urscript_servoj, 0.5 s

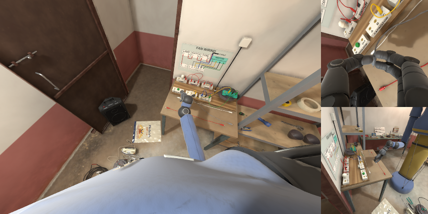R joints -4 3 -7 113 29 -66 142, 736 -284 902, 65 -16 -75, -75 -30 -59, 3, tips 0 -15 159, 15 10 160, -15 12 161. Torso joints 933. Base. Camera 123 -9 1734, 53 -4 -84, -8 -100 0
servoj([-0.0673, 0.0523, -0.1140, 1.9647, 0.5095, -1.1529, 2.4840])
rq_move(249)
set_thumb([0.000, -0.015, 0.159])
set_index([0.015, 0.010, 0.160])
set_middle([-0.015, 0.012, 0.161])
set_torso([0.933])
set_base([0.000, 0.000, 0.0000])

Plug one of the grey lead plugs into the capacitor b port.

servoj([-0.1353, 0.1430, -0.1443, 1.8361, 0.4433, -0.5374, 2.2698])
rq_move(255)
set_thumb([0.000, -0.007, 0.154])
set_index([0.015, 0.005, 0.157])
set_middle([-0.015, 0.006, 0.157])
